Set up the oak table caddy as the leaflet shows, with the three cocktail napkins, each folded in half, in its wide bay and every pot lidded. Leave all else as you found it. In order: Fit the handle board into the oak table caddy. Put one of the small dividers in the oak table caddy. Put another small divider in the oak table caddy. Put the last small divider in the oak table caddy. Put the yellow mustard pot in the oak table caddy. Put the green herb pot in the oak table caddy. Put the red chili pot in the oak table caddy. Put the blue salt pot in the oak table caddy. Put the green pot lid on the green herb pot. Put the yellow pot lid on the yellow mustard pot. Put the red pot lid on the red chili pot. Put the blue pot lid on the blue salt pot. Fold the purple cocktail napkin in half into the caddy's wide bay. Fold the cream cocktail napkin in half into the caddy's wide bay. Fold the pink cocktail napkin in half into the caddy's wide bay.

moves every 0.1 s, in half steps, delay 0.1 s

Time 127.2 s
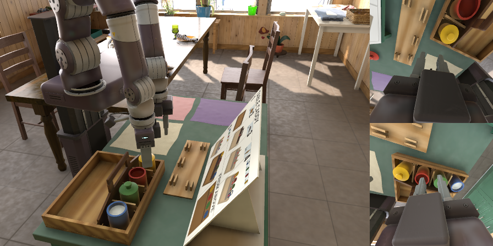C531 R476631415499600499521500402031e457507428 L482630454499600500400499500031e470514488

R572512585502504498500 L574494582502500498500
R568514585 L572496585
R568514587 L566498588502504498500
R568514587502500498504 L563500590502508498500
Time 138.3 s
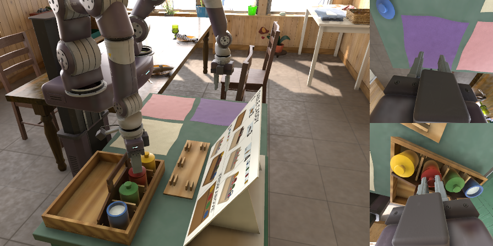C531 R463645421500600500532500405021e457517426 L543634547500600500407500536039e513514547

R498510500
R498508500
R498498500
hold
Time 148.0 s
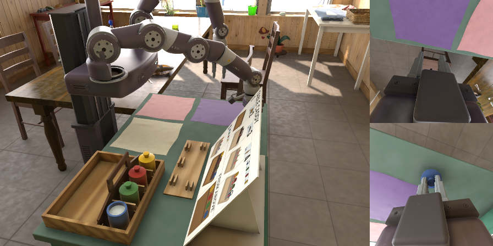C531 R575662514512599503525500403021e511568498 L544634584500600500403500525039e514514580

R435440476500506502500
R424446470500508502500
R420450466500508502500
R418456464500508502500
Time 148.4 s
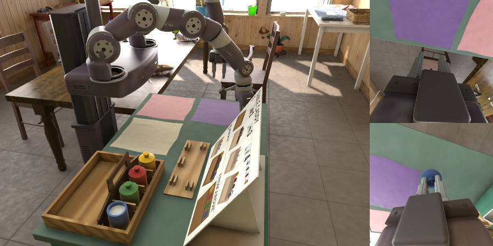C531 R564651510513599503521500402021e506546496 L544634584500600500403500525039e514514580

R420458460500510502500
R423466450500512502500
R425472440500514502500
R428478432498516502500
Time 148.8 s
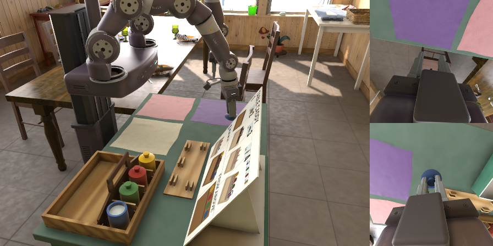C531 R546642500513599502513500401021e496527490 L544634584500600500403500525039e514514580

R430482430498516502500
R432484428500516502500
R434484428500516500500
R434484428498516500500
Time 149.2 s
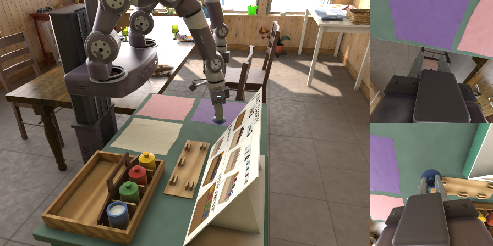C531 R534638488512599501503500400021e491521484 L544634584500600500403500525039e514514580

R432484430498516502500
R432484428500516502500
R432484426500516502500
R432484426498516502500
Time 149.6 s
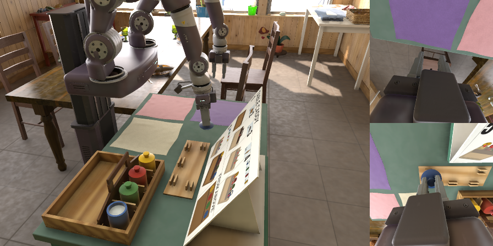C531 R520635473513599499491501400021e484514476 L544634584500600500403500525039e514514580

R432484426498516500500
R434484428500516500500
R436486425500516500500
R439490419498512502500
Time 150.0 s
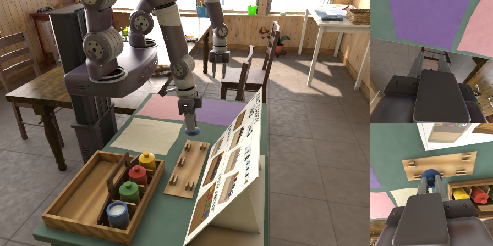C531 R507632458513599498480501402021e474510467 L544634584500600500403500525039e514514580

R443496413498510502500
R449498411498510502500
R455498410498508500500
R455500412498508502500
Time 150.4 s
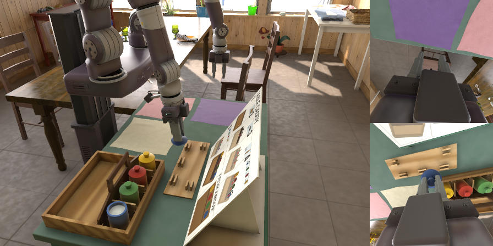C531 R496630441512599497472501404021e465509459 L544634584500600500403500525039e514514580

R455500412498508502500
R453500412498508500500
R453498410498508500500
R453498408498508502500
